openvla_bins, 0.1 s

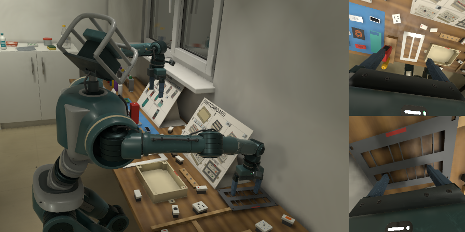R 298 321 1365, -12 93 35, -94 1 -35, 101. L -88 -120 1553, -8 92 39, 41 38 -83, 110. Base. Camera 814, 9 -92 -38

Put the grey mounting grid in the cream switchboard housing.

128 128 128 128 128 128 188 128 128 128 128 128 128 255 128 128 128
